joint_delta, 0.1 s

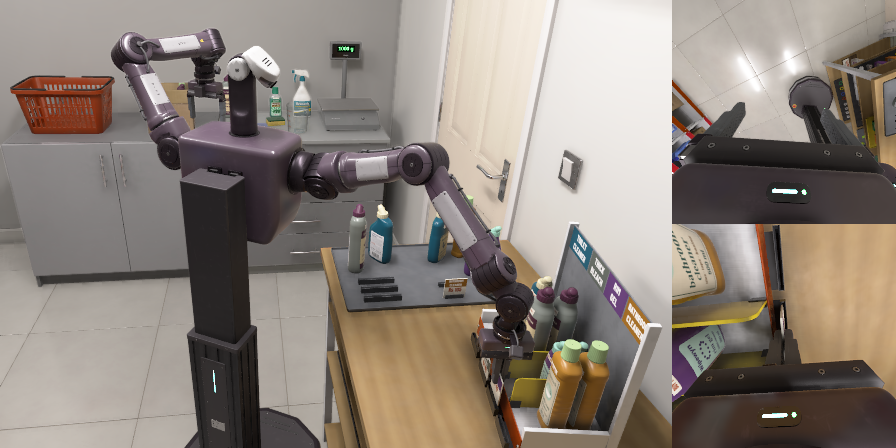R joints 30 119 -136 68 16 46 61, -128 -745 94, 0 0 -100, -34 94 0, 3. L joints -6 145 18 100 -84 55 115, 414 357 414, 0 0 -100, 0 -100 0, 110. Torso joints 860. Base. Camera -1162 -723 959, 83 31 -45, 37 -93 3

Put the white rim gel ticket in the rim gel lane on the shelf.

R509495493498500496498497 B500500500
